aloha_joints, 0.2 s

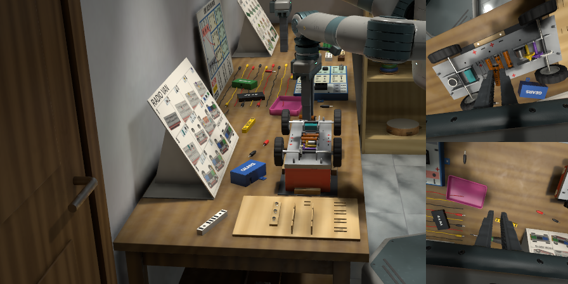R joints 118 60 -98 119 110 -98 80, 488 -324 268, 0 0 -100, 35 94 0, 16. L joints 102 29 -96 111 100 -87 47, 540 93 167, 0 1 -100, 56 83 1, 13. Torso joints 607. Base. Camera 1076 1739 760, -14 -92 -36, -98 18 -6
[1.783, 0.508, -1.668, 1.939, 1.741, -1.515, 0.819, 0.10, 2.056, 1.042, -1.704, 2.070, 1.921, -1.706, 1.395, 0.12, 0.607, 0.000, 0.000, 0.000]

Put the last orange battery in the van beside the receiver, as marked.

[1.748, 0.432, -1.695, 1.967, 1.696, -1.461, 1.152, 0.00, 2.056, 1.042, -1.704, 2.070, 1.921, -1.706, 1.395, 0.12, 0.607, 0.000, 0.000, 0.000]
